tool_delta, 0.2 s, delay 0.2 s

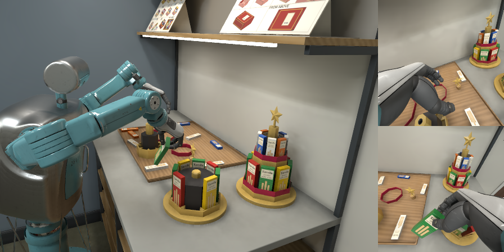R -65 370 902, -25 83 51, 97 24 8, 12, tips 15 32 125, 21 58 125, 5 59 125. L -118 329 1151, 22 91 -36, -85 0 -53, 61, tips 15 -9 124, 21 -85 125, 4 -85 125. Base. Camera 568, 1 32 95, 100 -3 0

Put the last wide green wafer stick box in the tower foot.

R461497480495492466488t502512496i500494498m499498499 L500500500500500500501t500500500i500500500m500500500 B500500500
